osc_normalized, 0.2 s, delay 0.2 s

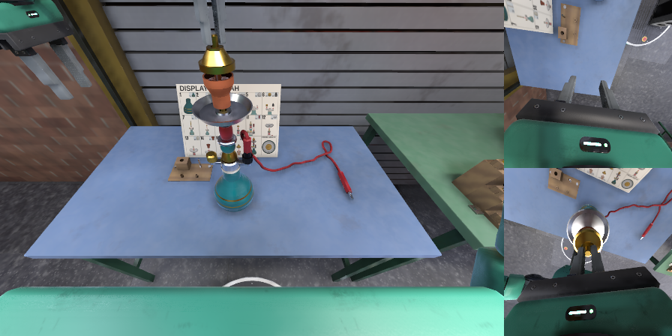R 479 65 482, 0 1 -100, 50 -87 -1, 13. L 479 360 400, 0 -1 -100, -100 1 0, 46. Base. Head 0 48. Camera 133 2 542, 67 0 -75, 0 -100 0

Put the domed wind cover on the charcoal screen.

[0.001, 0.001, -0.038, 0.000, 0.000, 0.000, 1.00, 0.000, 0.000, 0.000, 0.000, 0.000, 0.000, 0.16, 0.000, 0.000, 0.000, 0.000, 0.000]
